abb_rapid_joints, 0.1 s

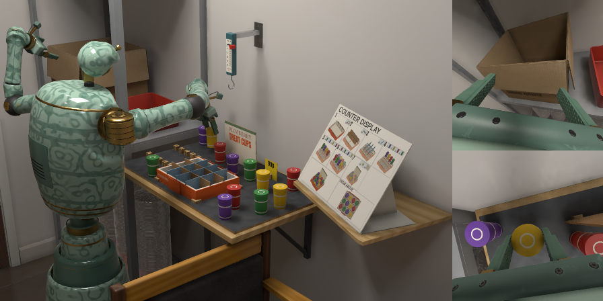R joints 102 3 -96 61 -129 91 -146, 634 4 110, 35 0 -94, 0 -100 0, 51. L joints 144 119 -52 115 131 -132 19, 185 631 423, 82 41 -41, 16 -83 -53, 110. Torso joints 305. Base. Camera -895 -2140 1033, 56 75 -36, 80 -60 -1
T_ROB_R: MoveAbsJ [101.9,2.7,-95.8,61.5,-129.0,90.9,-145.8], vmax, fine, tool0;
T_ROB_R: g_MoveTo 50.6;
T_ROB_L: MoveAbsJ [143.6,119.3,-52.2,115.5,130.8,-131.6,19.4], vmax, fine, tool0;
T_ROB_L: g_MoveTo 110.0;
Set_torso [305.3];
Set_base [0.0,0.0,0.0];

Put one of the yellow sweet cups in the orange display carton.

T_ROB_R: MoveAbsJ [105.3,8.8,-95.5,75.7,-131.9,98.3,-135.8], vmax, fine, tool0;
T_ROB_R: g_MoveTo 44.8;
T_ROB_L: MoveAbsJ [143.4,119.2,-52.0,115.5,130.9,-131.7,19.6], vmax, fine, tool0;
Set_base [0.1,-0.2,0.0];
